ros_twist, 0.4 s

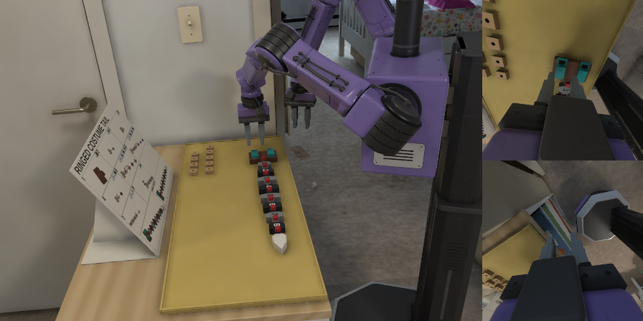R 361 -264 856, 0 0 -100, -100 -1 0, 31. L 475 -96 867, 0 0 -100, -93 -37 0, 32. Base. Camera 61 1128 1500, 31 -82 -48, -95 -32 -8

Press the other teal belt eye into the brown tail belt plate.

right_twist: {linear: {x: 0.000, y: 0.000, z: 0.000}, angular: {x: 0.00, y: 0.00, z: 0.00}}
right_gripper: {position: 0.032}
left_twist: {linear: {x: -0.042, y: 0.000, z: 0.096}, angular: {x: 0.00, y: 0.00, z: 0.00}}
left_gripper: {position: 0.060}
cmd_vel: {linear: {x: 0.000, y: 0.000}, angular: {z: 0.000}}
